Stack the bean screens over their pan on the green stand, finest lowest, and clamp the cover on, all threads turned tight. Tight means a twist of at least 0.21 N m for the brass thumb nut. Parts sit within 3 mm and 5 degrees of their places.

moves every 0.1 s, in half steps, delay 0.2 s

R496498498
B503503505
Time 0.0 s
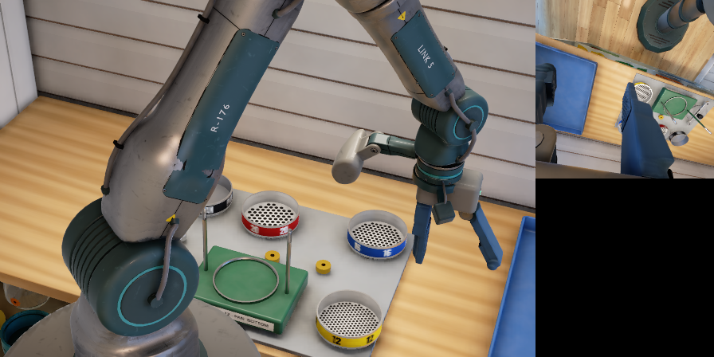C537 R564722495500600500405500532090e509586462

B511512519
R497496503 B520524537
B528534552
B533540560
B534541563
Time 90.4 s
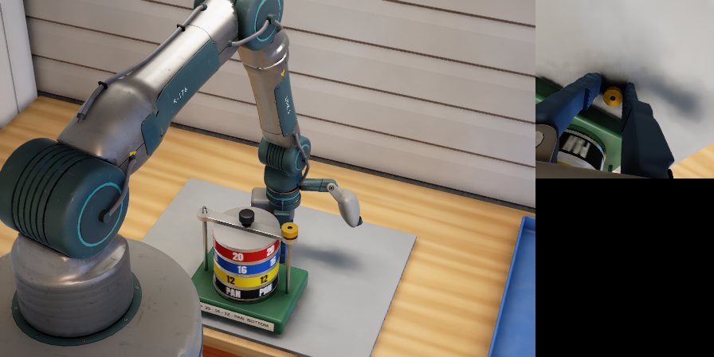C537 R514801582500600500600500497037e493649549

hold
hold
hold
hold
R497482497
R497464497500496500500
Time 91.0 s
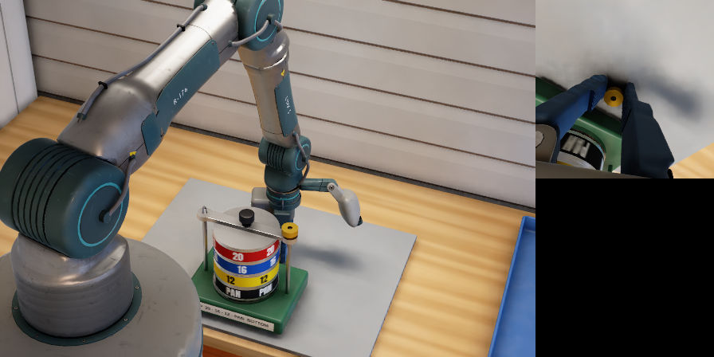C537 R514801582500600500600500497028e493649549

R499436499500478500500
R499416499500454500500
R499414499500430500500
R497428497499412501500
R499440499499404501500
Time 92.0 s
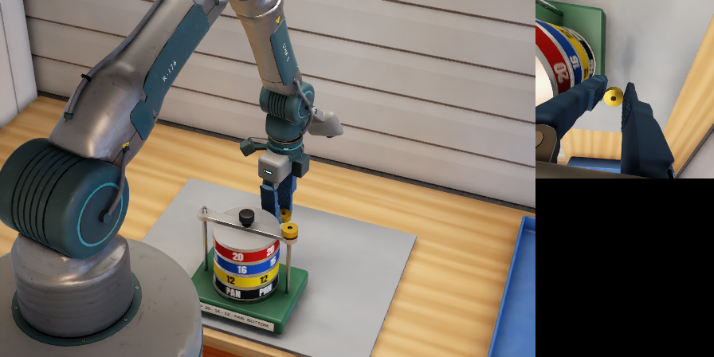C537 R514772582500600500543500590028e488626541

R499450499499402501500
R497452497500402503500
R497450497501402501500
R497450497500402500500
R497450497499402501500
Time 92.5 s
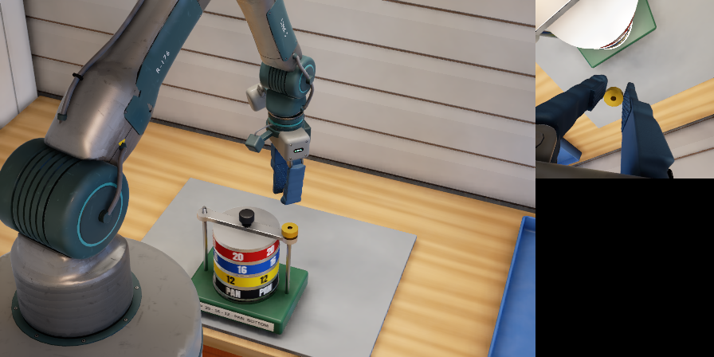C537 R514757582500600501445499583028e484615535

R497452497499404501500
R496450496500404500500
R490452493500402500500
R485452489500402500500
R482456487500402500500
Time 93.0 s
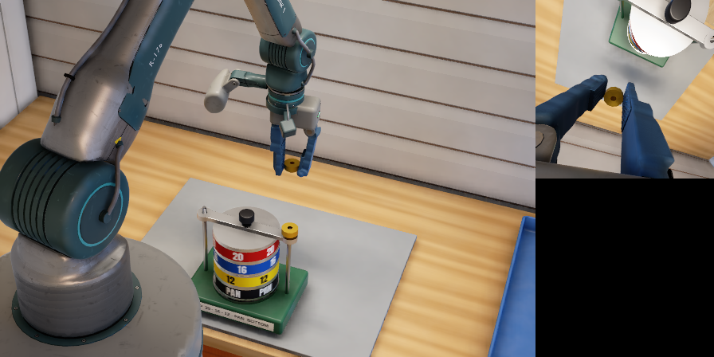C537 R513746581500600501401500516028e482608531

R474466481499402501500
R467478476499402501500
R463490474500402500500
R461498473500402500500
R460502472500402500500
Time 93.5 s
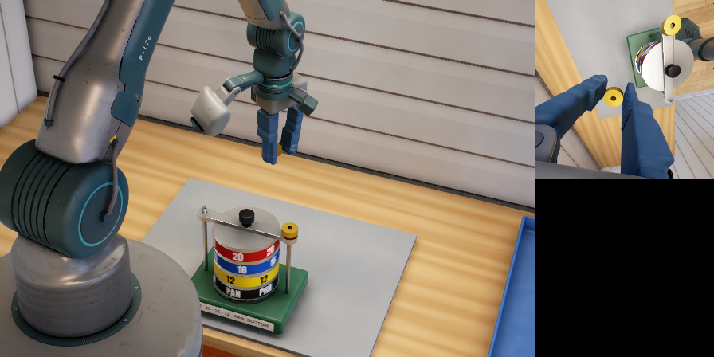C537 R507738577500600500429500430028e476600525

R460504472500404500500
R460504472500404500500
R457504471500402500500
R453506467500402500500
R446508462500406500500
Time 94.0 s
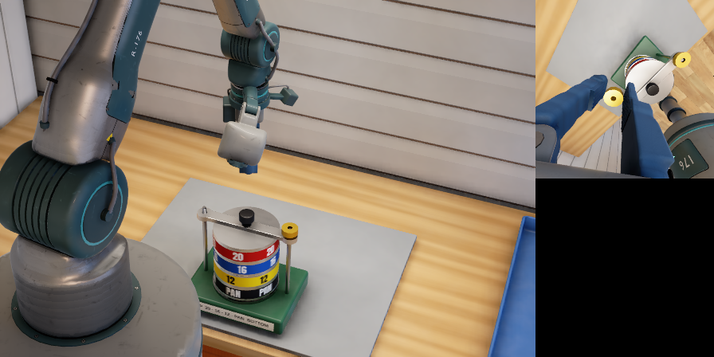C537 R497739570500600500513500401028e472596523

R441514459500424500500
R444516460500446500500
R460514472500470500500
R481508485
R493504493499498501500
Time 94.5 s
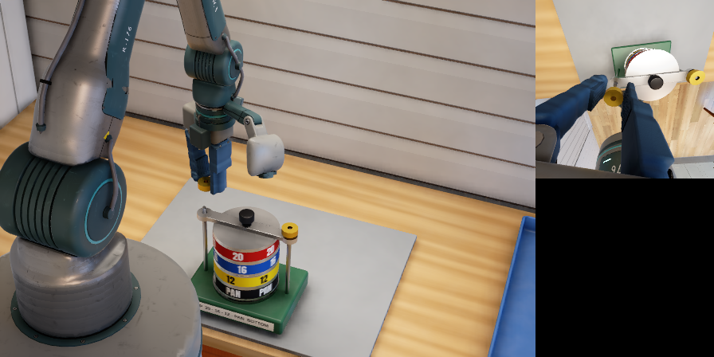C537 R482743560501600500575500434028e465593522

hold
hold
hold
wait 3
R501508504
R504518507
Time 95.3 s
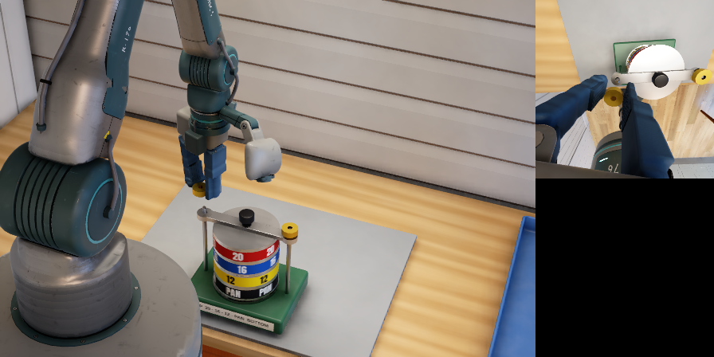C537 R481744560500600500575500434028e465594522

R504528507
R503530503
R500524500
R499514499
R497510497
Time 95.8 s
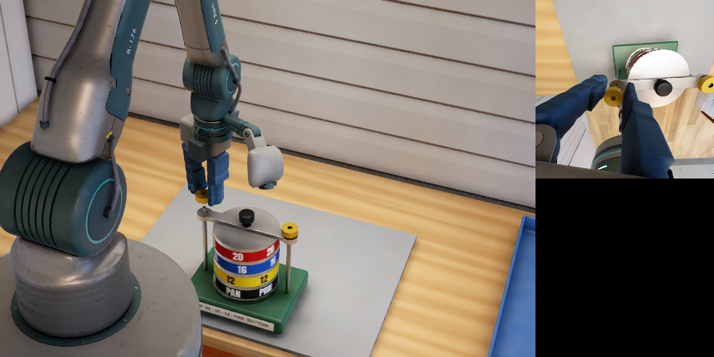C537 R483750561500600499575500434028e467598527

R497508497
R497508497
R499508499500502500500
R497504494500520500500
R495500491501546499500
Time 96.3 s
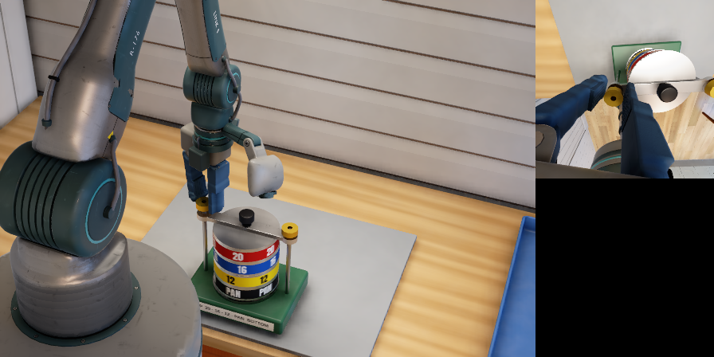C537 R483754561500600500575500434028e469601530

R493500487501574499500
R491500484500596500500
R486500485499608501500
R483500488500610500500
R481500491500610500500
